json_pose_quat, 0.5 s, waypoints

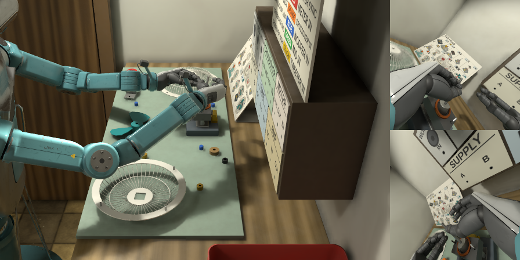R 762 25 1003, 10 98 -15, 99 -12 -9, 24, tips 15 28 124, 24 66 125, 6 66 126. L 740 86 972, 71 -70 -9, -70 -71 2, 0, tips 16 -44 123, 23 -54 125, 7 -53 124. Base. Camera 367 -1223 1671, 23 81 -54, 96 -26 1
{"right": {"position": [0.762, 0.025, 1.003], "rotation": [0.457, -0.587, -0.481, -0.464], "gripper": 0.024, "thumb": [0.015, 0.028, 0.124], "index": [0.024, 0.066, 0.125], "middle": [0.006, 0.066, 0.126]}, "left": {"position": [0.740, 0.086, 0.972], "rotation": [0.261, 0.686, -0.276, 0.620], "gripper": 0.000, "thumb": [0.016, -0.044, 0.123], "index": [0.023, -0.054, 0.125], "middle": [0.007, -0.053, 0.124]}, "base": [0.000, 0.000, 0.000]}

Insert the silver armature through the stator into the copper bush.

{"right": {"position": [0.761, 0.025, 1.004], "thumb": [0.015, 0.027, 0.124], "index": [0.024, 0.067, 0.125]}, "left": {"position": [0.749, 0.106, 0.964], "rotation": [0.334, 0.712, -0.206, 0.583], "gripper": 0.024, "thumb": [0.015, -0.028, 0.124], "index": [0.024, -0.066, 0.125], "middle": [0.007, -0.066, 0.125]}}
